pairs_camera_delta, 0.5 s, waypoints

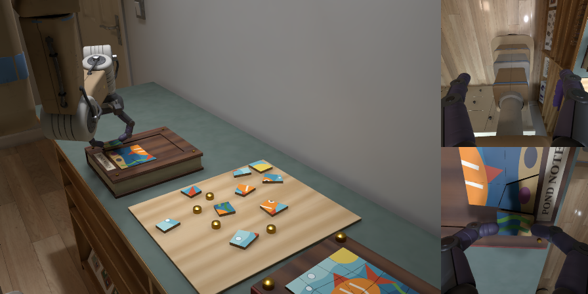R -296 -7 1143, 3 90 44, -83 27 -49, 41, tips 0 -29 131, 0 29 131. L -629 -131 814, 3 90 44, 84 -26 48, 126, tips 0 75 146, 0 -74 147. Base. Camera 551, -3 -90 -44

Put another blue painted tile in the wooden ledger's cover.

R: position x=+1 y=+8 z=+4 grip=-15 thumb thumb_x=+0 thumb_y=+9 thumb_z=-3 index index_x=+0 index_y=-14 index_z=-6 | L: position x=+0 y=+0 z=+0 | base forward=+0 left=+0 turn_left=+0.0
